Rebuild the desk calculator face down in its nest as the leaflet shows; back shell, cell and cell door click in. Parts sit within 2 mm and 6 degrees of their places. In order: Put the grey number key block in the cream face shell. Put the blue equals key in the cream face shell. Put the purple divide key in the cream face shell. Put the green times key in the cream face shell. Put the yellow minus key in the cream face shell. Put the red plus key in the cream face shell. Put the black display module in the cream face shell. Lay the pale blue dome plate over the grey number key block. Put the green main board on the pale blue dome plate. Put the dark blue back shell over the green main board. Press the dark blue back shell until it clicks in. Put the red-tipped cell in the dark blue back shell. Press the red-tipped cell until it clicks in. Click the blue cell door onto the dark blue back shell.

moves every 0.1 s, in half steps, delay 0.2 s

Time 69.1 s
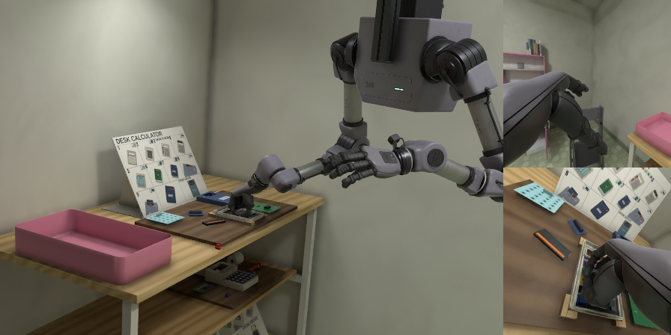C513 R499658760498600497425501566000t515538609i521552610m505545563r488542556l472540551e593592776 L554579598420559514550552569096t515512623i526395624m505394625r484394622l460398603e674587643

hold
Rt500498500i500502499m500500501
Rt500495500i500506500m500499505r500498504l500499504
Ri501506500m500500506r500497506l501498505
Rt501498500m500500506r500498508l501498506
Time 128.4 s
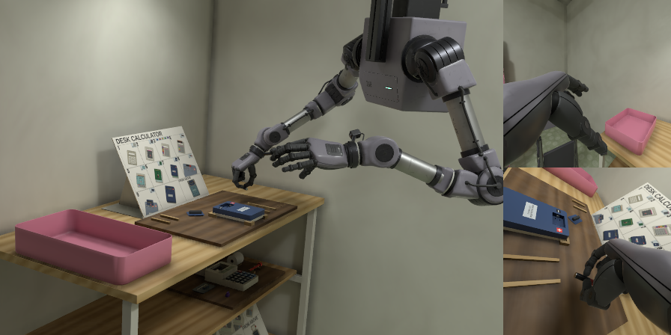C513 R499647815501600500407501464000t515535608i521554610m505544563r488542556l473539552e588553833 L527579617427559534566552554096t515512623i526395624m505394625r484394622l460398603e655587630

R479502434502552501500r500501499l500501499
R475502423502562501500
R472502417502568501500
R473502415500566500500
R473502415500566500500
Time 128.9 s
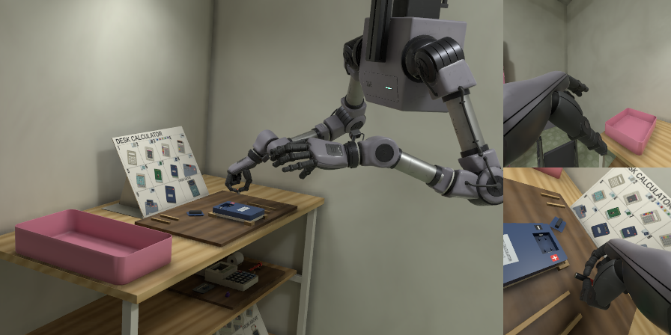C513 R493647799500600500400500509000t515535608i521554610m505545563r488543555l472540551e596578811 L527579617426559534566552554096t515512623i526395624m505394625r484394622l460398603e655587630

R475502419502564501500
R478504427503556499500
R483506440501546498500
R489512463501528498500
R495516482501514498500
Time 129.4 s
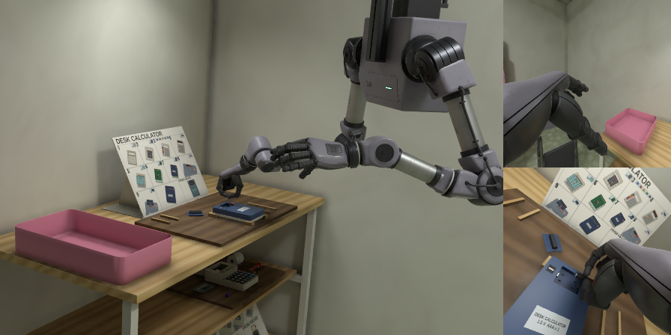C513 R487647779500600500419500558000t515535608i521554610m505545563r488543555l472540551e589595776 L527578617426559534566552554096t515512623i526395624m505394625r484394622l460398603e655587630

R500516496
R500512500
hold
R500502500
hold
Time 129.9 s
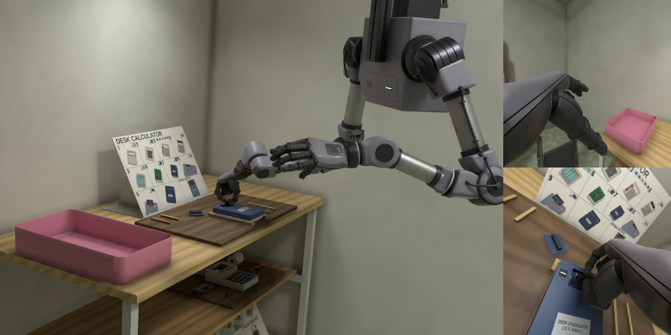C513 R487651777500600500423500563000t515535608i521554610m505545563r488543555l472540551e587596771 L527579617427559534566552554096t515512623i526395624m505394625r484394622l460398603e655587630

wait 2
R500502500499500502500
R501506498
hold
R500506500
R499508502
R500510500
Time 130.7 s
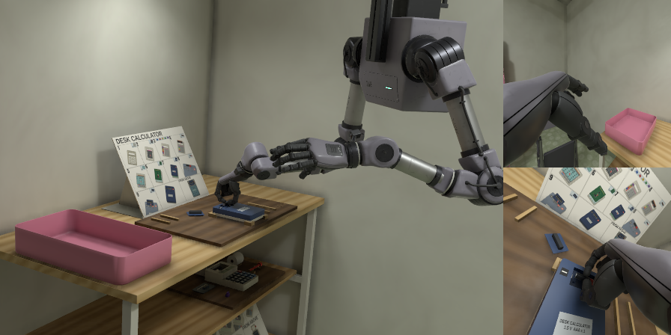C513 R487652777500600500423500563000t515535608i521554610m505545563r488543555l472540551e587596771 L527579617427559534566552554096t515512623i526395624m505394625r484394622l460398603e655587630

R500506500
hold
hold
R500502500
hold
hold
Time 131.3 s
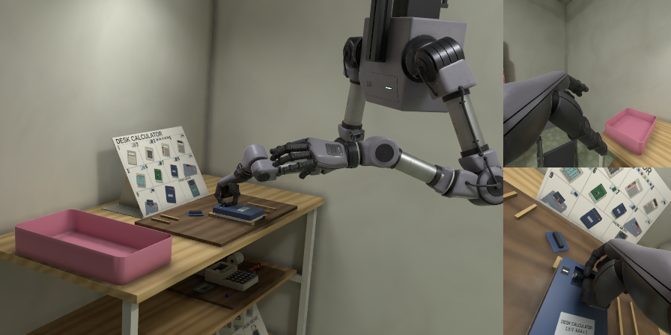C513 R487653777499600500423500563000t515535608i521554610m505545563r488543555l472540551e587596771 L527579617427559534566552554096t515512623i526395624m505394625r484394622l460398603e655587630

Rt501506498i500495497
Rt500502499i500498499
Rt500499500i500501500
hold
Rt500498500i500502500
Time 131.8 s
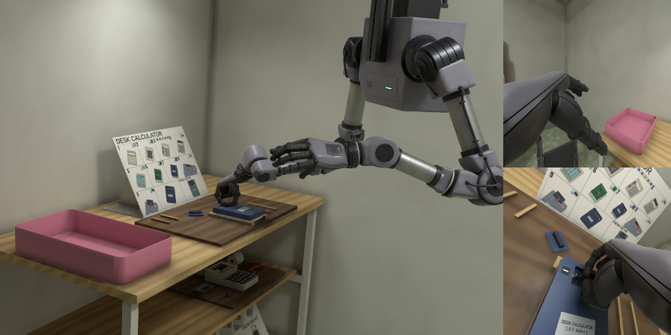C513 R487653777499600500423500563000t515535609i521554610m505545563r488543555l472540551e587596771 L527579617427559534566552554096t515512623i526395624m505394625r484394622l460398603e655587630

Rt500497500i500505500m500499503r500499503l500499502
Rt500498500m500500506r500499505l500498505
Rt501500500m500500506r500499505l501498505
Rm500500506r500499505l500499505
R500494500t500501500r500498504
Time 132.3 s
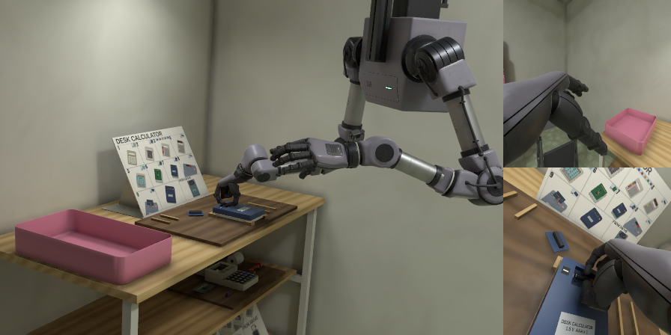C513 R487653777499600500423500563004t515532609i522558610m505544567r488542559l473538554e587596771 L527579617427559534566552554096t515512623i526395624m505394625r484394622l460398603e655587630

R500486500i500502500
Ri500501500m500500501r500499502
R500496500m500500501l500500501
Rm500500502r500500502
Rl500500501
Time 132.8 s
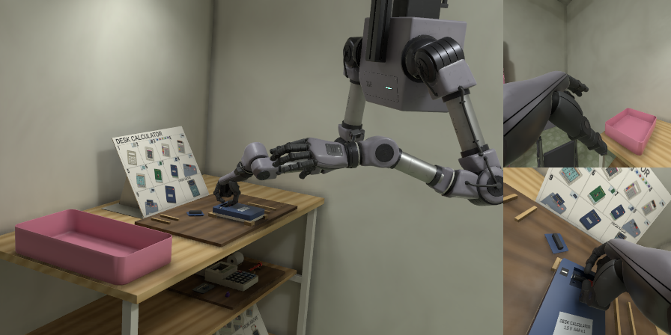C513 R487652777499600500423500563004t515533609i522560610m505544573r489540565l473538559e587596771 L527579617427559534566552554096t515512623i526395624m505394625r484394622l460398603e655587630

Rt500502500i500498500l500500501
Rt500505500i499495500
hold
Rt500504500i499495500
Rt500503500i499495500
Rt500503500i499495500
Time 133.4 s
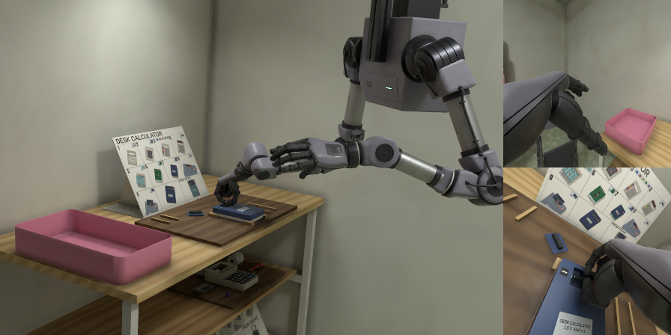C513 R487651777499600500423500563000t515538609i522555610m505544574r489540566l473538560e587596771 L527579617427559534566552554096t515512623i526395624m505394625r484394622l460398603e655587630

Rt500504500
R502508501t500501499i500499499
R502518501t501504498i500496497m500500499r500500499l500500499
R503522499t501503498i500496498m500500497r500500497l500500497
R503520499t501505498i500494497
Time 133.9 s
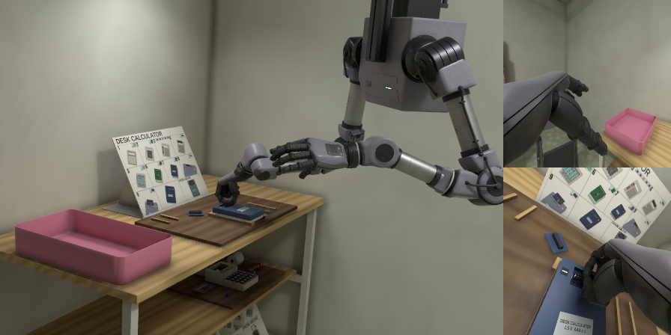C513 R487653777499600500423499563000t515541608i521551609m505544573r489540565l473538559e587596771 L527579617427559534566552554096t515512623i526395624m505394625r484394622l460398603e655587630

R503516499t501506497i499493496m500500497r500500497l500500497
Rm500500497r500500497l500500498
Rm500500497l500500498
Rm500500497r500500497l500500498
Rm500500497l500501498
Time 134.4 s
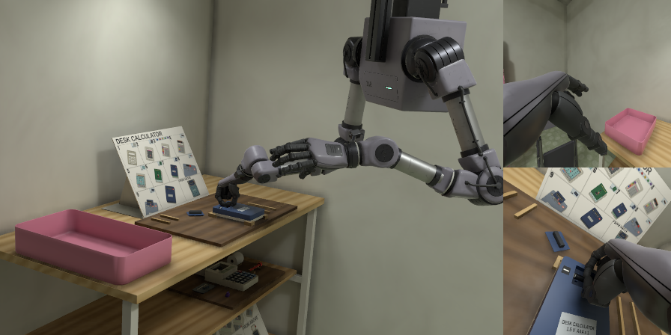C513 R487654777498600500423499563000t515540607i521550609m505544569r489540561l473538555e588596771 L527579617427559534566552554096t515512623i526395624m505394625r484394622l460398603e655587630

Rm500500497r500501497l500501498
hold
R503504499t501503499i500499498m500500501r500500501l500499500
R501492498499502497500t501495501i501507500m500500506r500499505l500499504
R489478495499514497500t500489502i501513501m500500506r500500507l500499505
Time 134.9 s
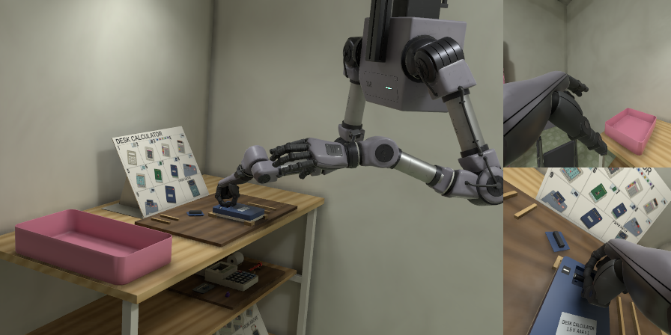C513 R487654777499600500423499563000t515540607i521550609m505544565r488541558l473538553e588596771 L527579617427559534566552554096t515512623i526395624m505394625r484394622l460398603e655587630

R471468490500528500500m500500506r500499506l500499505
R451476482500544500500i501507501m500500504r500500504l500500503
R440490477501558498500t500498500
R433496474501564498500
R435498477500562500500
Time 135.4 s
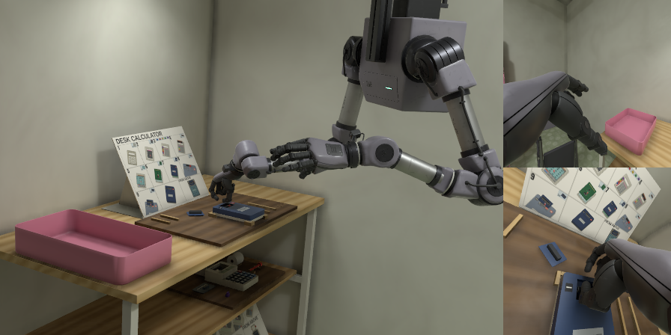C513 R476649773500600499450500587009t515530609i522563610m505544574r489540566l473537559e574596762 L527579617426559534566552554096t515512623i526395624m505394625r484394622l460398603e655587630

R443502481500558500500
R454504484500546500500
R470508488500530500500
R487512494500514500500
R496512498501504498500
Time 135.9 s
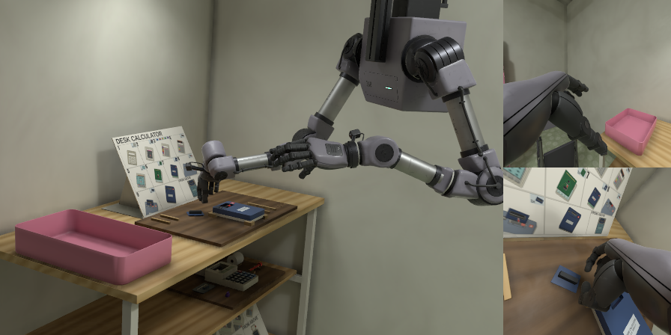C513 R465650769499600499488501599009t515530609i522563610m505544574r489540566l473537559e549587750 L527578617426559534566552554096t515512623i526395624m505394625r484394622l460398603e655587630

hold
R497502501500500500500
hold
R502500501
hold
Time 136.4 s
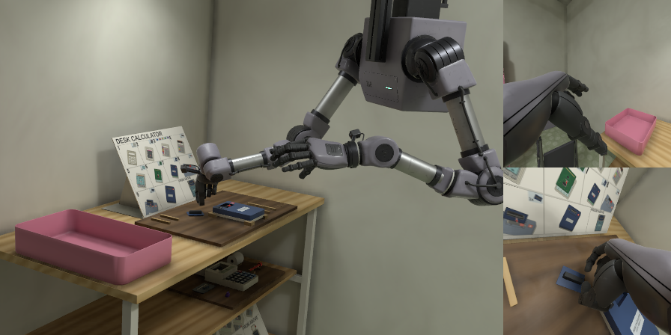C513 R464652769500600500490500599009t515530609i522563610m505544574r489540566l473537559e547586750 L527579617427559534566552554096t515512623i526395624m505394625r484394622l460398603e655587630

hold
R496506500
R490514502
R483524503
R483532503500502500500
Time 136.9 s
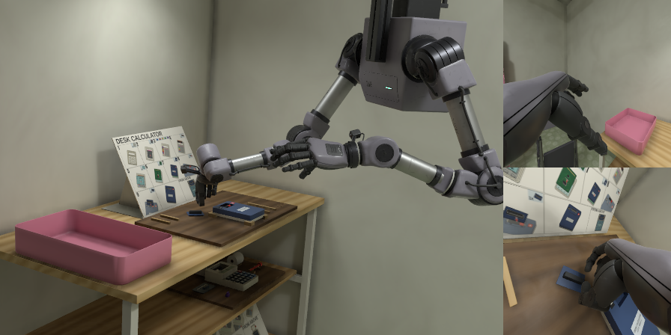C513 R463653769500600500490500599009t515530609i522563610m505544574r489540566l473537559e545585749 L527579617427559534566552554096t515512623i526395624m505394625r484394622l460398603e655587630

R488528501
R497520501
R502512501
hold
R498500499
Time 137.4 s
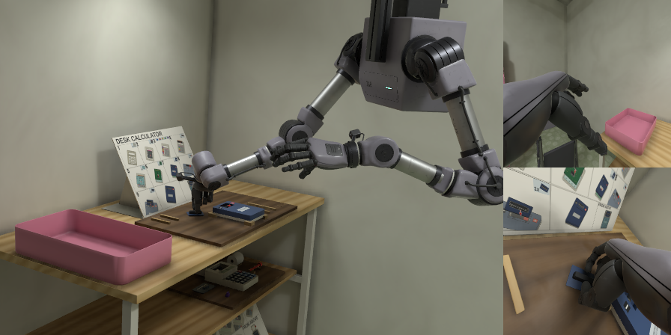C513 R461659769500600500491500600009t515530609i522563610m505544574r489540566l473537559e540581748 L527579617427559534566552554096t515512623i526395624m505394625r484394622l460398603e655587630

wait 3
Rt501505500i500496500
Rt500507500i499495500
Ri499495500
Ri500495500
Rt500499500i500497500
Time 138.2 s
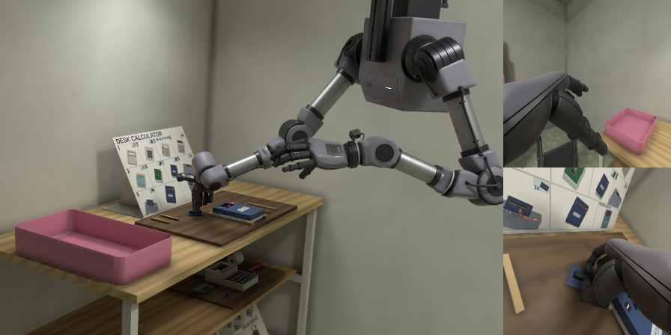C513 R461659769500600500491500600001t515535609i522559610m505544574r489540566l473537559e540581748 L527579617427559534566552554096t515512623i526395624m505394625r484394622l460398603e655587630

Rt501501498i500496498m500500499r500500499
R500496500m500500498r500500498l500500498
R500488500t501505498i500496498m500500497r500500497
R500474500m500500497r500500497
R500460500t501505498i500495498m500500497l500501498
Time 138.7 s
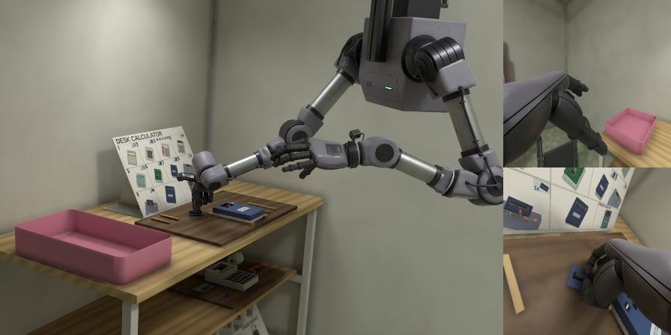C513 R461657769500600500491500600000t515535608i522556610m505544572r489540564l473537557e540582748 L527579617427559534566552554096t515512623i526395624m505394625r484394622l460398603e655587630

R510450503500490500500t501506498i500494497r500501498
R529446510502474501500t501507497i500493496m500500498r500501498l500501498
R552458517502458501500m500500498r500501498
R566480519502446501500t501508496i499492495m500500498r500500498l500500498
R573494520502438501500
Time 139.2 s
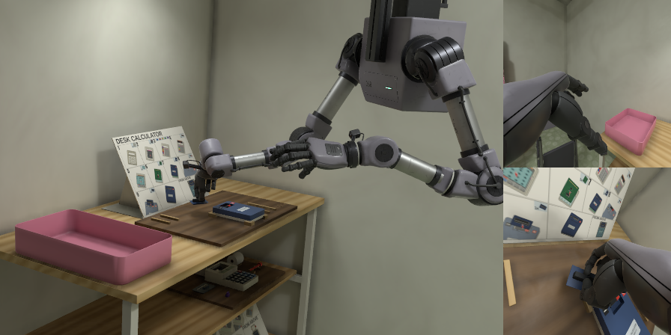C513 R466646771499600500474500597000t515535608i522556610m505544568r488541561l473539555e555590753 L527579617427559534566552554096t515512623i526395624m505394625r484394622l460398603e655587630

R572500522502436501500t501510496i499491495m500500498r500500498l500501499
R567502522502440501500t501510495i499490494l500501499
R558504517502450501500
R543508512502464501500t502512494i499488493m500501498r500501499l500500499
R523512507500480500500
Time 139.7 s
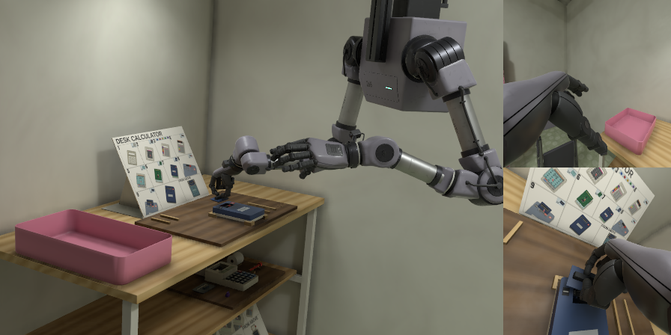C513 R485645776498600502427497568000t515536609i522556610m505544566r488541558l472539553e584597768 L527579617427559534566552554096t515512623i526395624m505394625r484394622l460398603e655587630

R507514504
R500512500500498500500t502513493i499487492m500500499r500501499l500501499
R500510500
hold
hold
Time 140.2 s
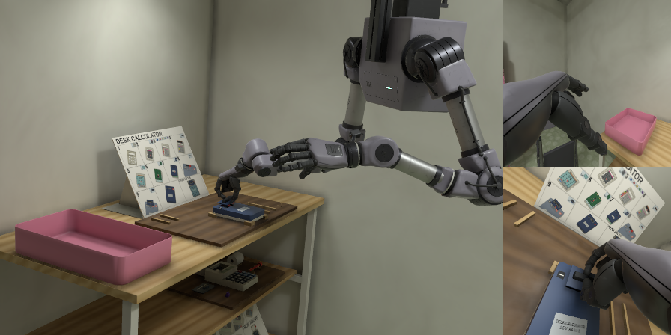C513 R487648777498600502422497563000t515536609i522556610m505545564r488543557l472540552e588596771 L527579617427559534566552554096t515512623i526395624m505394625r484394622l460398603e655587630

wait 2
R501504498
R501508498
R500508500
R500506500
R500506500
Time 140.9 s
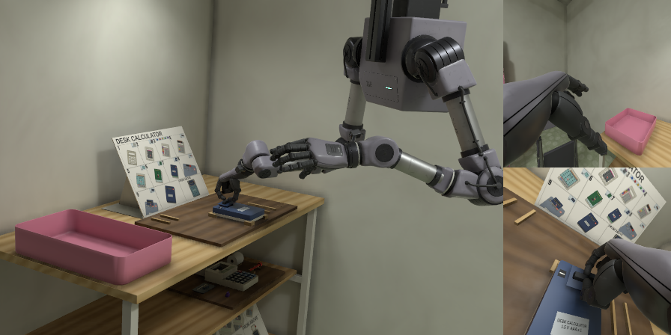C513 R487650777498600502423497563000t515536609i522556610m505545563r488543557l472540552e588596771 L527579617427559534566552554096t515512623i526395624m505394625r484394622l460398603e655587630

R500508500
hold
R500504500
hold
hold
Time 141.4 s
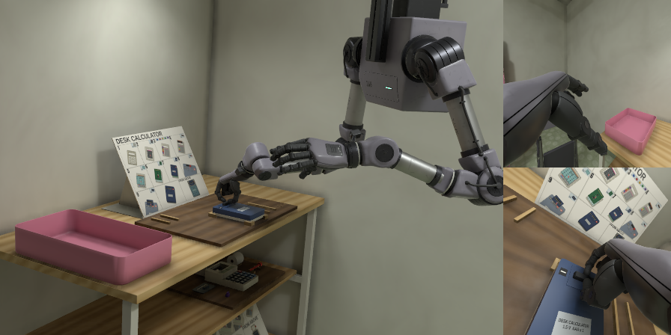C513 R487651777498600502423497563000t515536608i522556610m505545563r488543557l472540552e588596771 L527579617427559534566552554096t515512623i526395624m505394625r484394622l460398603e655587630

R500506500
R500510500
R500514500
R501518498498500499500
R501520498
R501520498
hold
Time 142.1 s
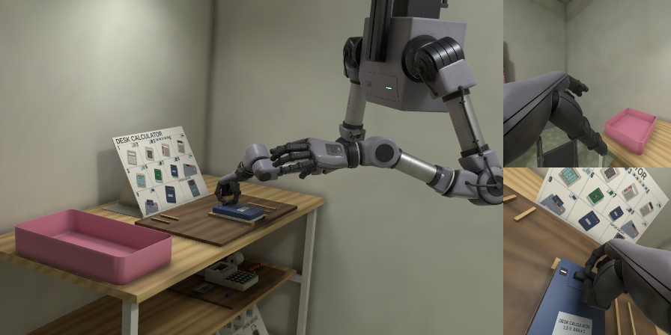C513 R487652777497600501422497563001t514534607i522555609m505545563r488543557l472540552e588596771 L527579617427559534566552554096t515512623i526395624m505394625r484394622l460398603e655587630

R502516496
R504510497
R504504497
R501498498
R501496498
R501494498
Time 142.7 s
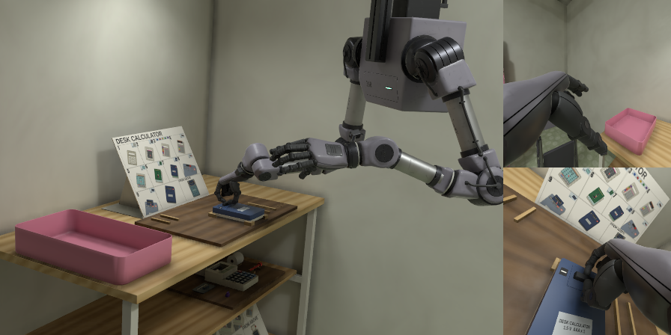C513 R487651777498600501423498563000t514535608i522556610m505545563r488543557l472540552e588596771 L527579617427559534566552554096t515512623i526395624m505394625r484394622l460398603e655587630

hold
hold
hold
R498502499
R498506499
hold
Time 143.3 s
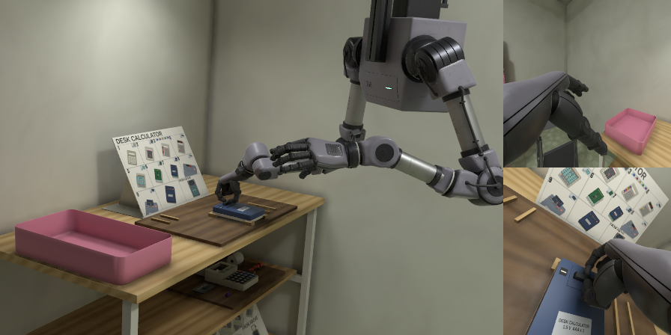C513 R487651777498600501423498563000t514535609i522556610m505545563r488543557l472540552e588596771 L527578617427559534566552554096t515512623i526395624m505394625r484394622l460398603e655587630

hold
Rt502510495i499490494m500500499r500500499l500500499
Rt501503498i500496498m500500499l500500499
Rt500499500i500501500m500500501r500500501l500500501
Rm500500501r500500501l500500501
Rt500499500i500502500
Rt500498500i500502500
Rt500496500i500503500
Rt501494500i501506500m500499503r500499502l500499502
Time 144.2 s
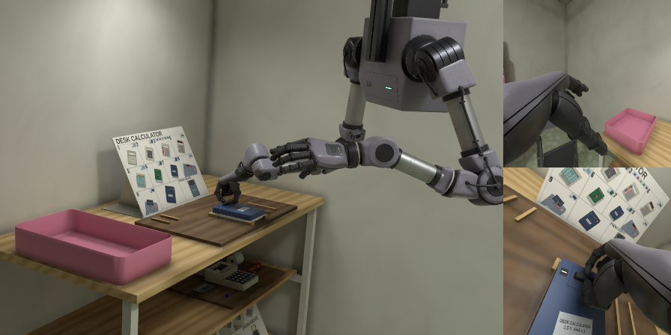C513 R487651777498600501423498563002t514534608i522557610m505545564r488543557l472540552e588596771 L527579617427559534566552554096t515512623i526395624m505394625r484394622l460398603e655587630

Rt501496500m500499506r500498505l500499504
Rm500499507r500498507l500499504
Rt501500500m500500506r500498506l500499504
R502492501m500500504l500499503
R502480501m500500503l500499503
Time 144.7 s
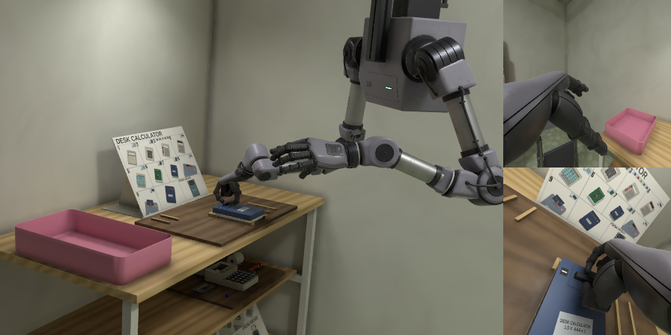C513 R487652777498600501423498563010t515529608i522563610m505543570r489541563l473539556e588596771 L527579617427559534566552554096t515512623i526395624m505394625r484394622l460398603e655587630

R502462501r500500501
R503446504
R515434514
R532430527
R541438534
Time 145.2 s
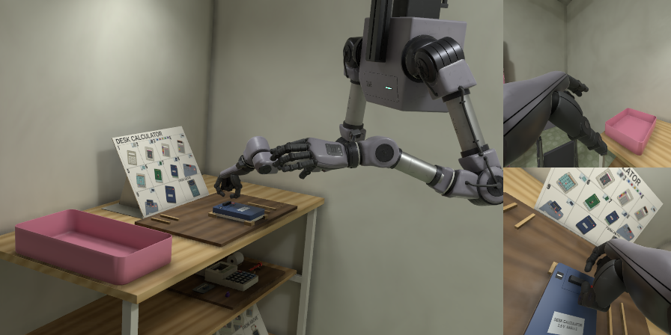C513 R488640778497600501423498563010t515529608i522563610m505543574r489540566l473538559e590596774 L527578617427559534566552554096t515512623i526395624m505394625r484394622l460398603e655587630

R541452534
R531470524
R519482516
R508492506
R503500504
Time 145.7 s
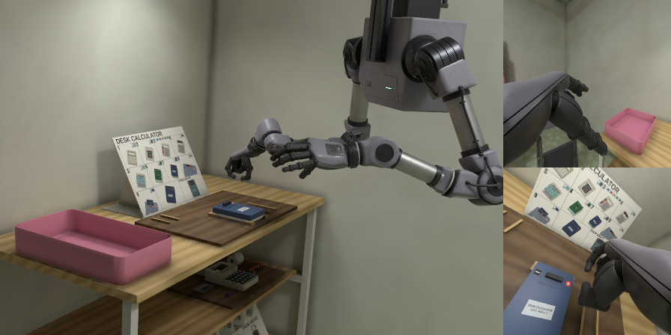C513 R497629785498600501423498563010t515529608i522563610m505543574r489540566l473538559e597592787 L527579617427559534566552554096t515512623i526395624m505394625r484394622l460398603e655587630

hold
hold
hold
hold
hold
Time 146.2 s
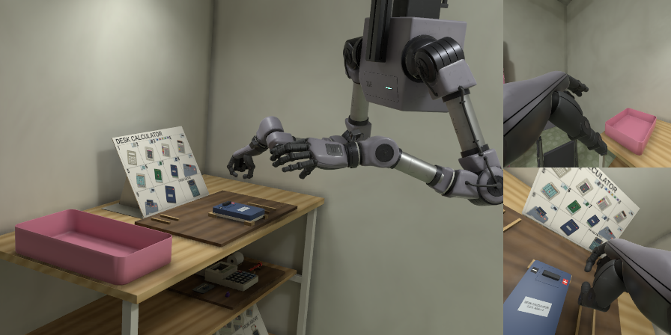C513 R498629785498600501423498563010t515529608i522563610m505543574r489540566l473538559e597591788 L527579617427559534566552554096t515512623i526395624m505394625r484394622l460398603e655587630

hold
hold
hold
hold
hold
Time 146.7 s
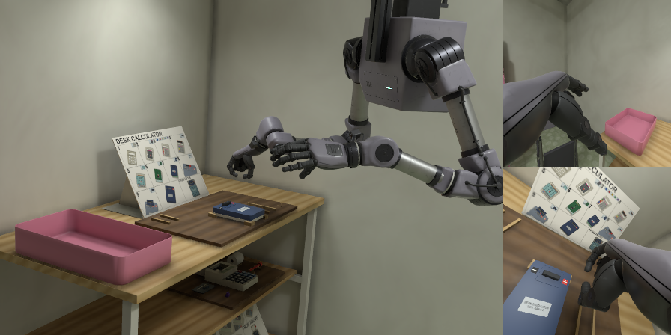C513 R497629785498600501423498563010t515529608i522563610m505543574r489540566l473538559e597591788 L527579617427559534566552554096t515512623i526395624m505394625r484394622l460398603e655587630

hold
hold
hold
hold
hold
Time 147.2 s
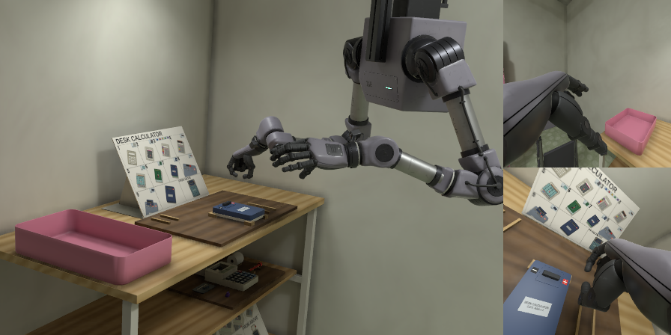C513 R497629785498600501423498563010t515529608i522563610m505543574r489540566l473538559e597591788 L527579617427559534566552554096t515512623i526395624m505394625r484394622l460398603e655587630

done
